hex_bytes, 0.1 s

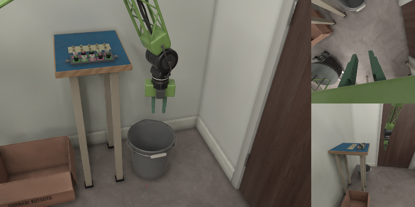R 37 704 930, -1 100 0, 100 1 5, 30. Camera 1401, 2 58 81, 100 -4 0

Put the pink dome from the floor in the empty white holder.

80080186C800800800B66
